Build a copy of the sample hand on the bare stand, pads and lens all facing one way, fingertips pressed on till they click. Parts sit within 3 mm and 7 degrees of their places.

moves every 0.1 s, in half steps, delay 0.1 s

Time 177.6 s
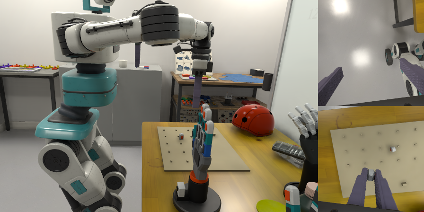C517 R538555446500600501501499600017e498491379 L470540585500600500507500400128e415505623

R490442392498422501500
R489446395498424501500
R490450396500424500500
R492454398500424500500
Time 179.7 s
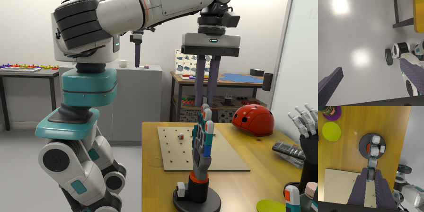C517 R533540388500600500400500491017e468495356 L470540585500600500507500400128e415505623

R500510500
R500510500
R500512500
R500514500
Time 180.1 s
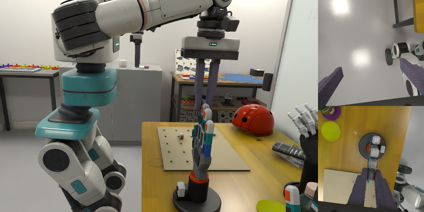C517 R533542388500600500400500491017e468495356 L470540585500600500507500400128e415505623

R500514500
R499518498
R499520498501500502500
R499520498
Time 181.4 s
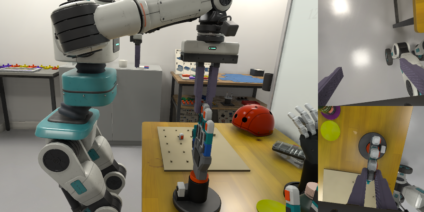C517 R532543388500600501400500491024e467496355 L470540585500600500507500400128e415505623

hold
R500496500
R500478500
R501460502
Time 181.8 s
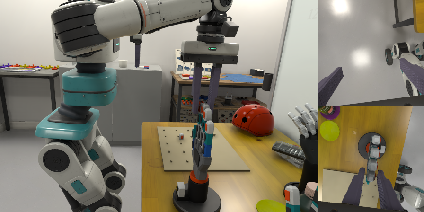C517 R532543388500600501400500491028e468495356 L470540585500600500507500400128e415505623

R501450507500494500500
R499452518500484500500
R498472547500464500500
R500496578500444500500
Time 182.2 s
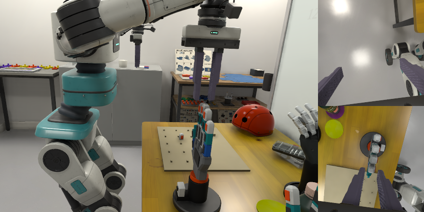C517 R532533393500600501403500477028e472493358 L470540585500600500507500400128e415505623

R498520602500436500500e541490524
R497536614500434500500e545490529
R497546616500436500500
R497552616500440500500
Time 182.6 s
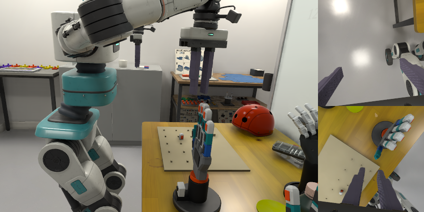C517 R532539416500600500425499434028e482491364 L470540585500600500507500400128e415505623

R499556612502442499500
R497560611503444500500
R498564608503444500500
R498568605502444499500e557514564
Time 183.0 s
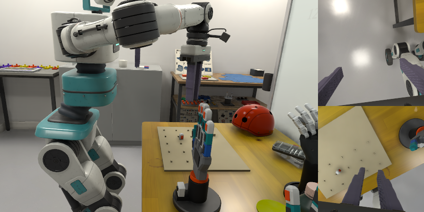C517 R531550438499600500455499411028e496494376 L470540585500600500507500400128e415505623

R498572602502446499500
R498576598502448499500
R498584592502448499500
R501586583502448499500
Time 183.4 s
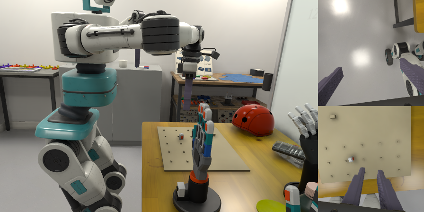C517 R531567460500600499494499400028e507500391 L470540585500600500507500400128e415505623

R500584566502454499500
R500576546502464499500
R501560524502478499500
R502540509
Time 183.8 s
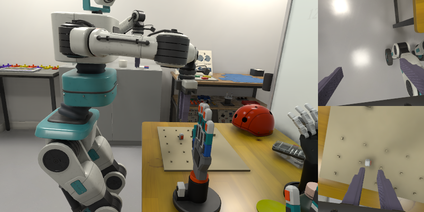C517 R530585473500600500527500404028e511508402 L470540585500600500507500400128e415505623

R501520502502498499500
hold
hold
hold
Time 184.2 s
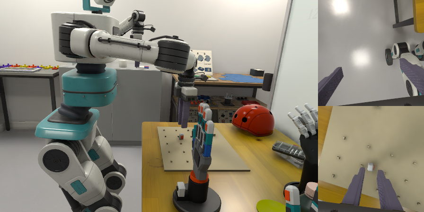C517 R531588473500600500528500404028e511509402 L470540585500600500507500400128e415505623

R500514500500498500500
R500530500
R500542500500498500500
R500544500
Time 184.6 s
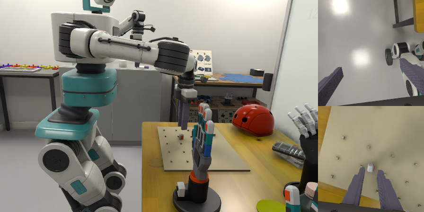C517 R531593473500600500529500404028e511512402 L470540585500600500507500400128e415505623

R500538500
R500528500
R500518500
R500512500500500500472
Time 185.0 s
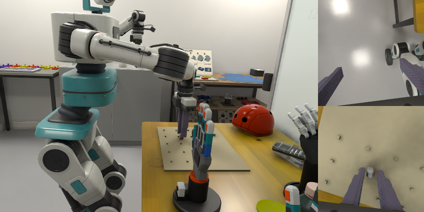C517 R531600473500600500529500404028e511516403 L470540585500600500507500400128e415505623

hold
hold
hold
R500496500
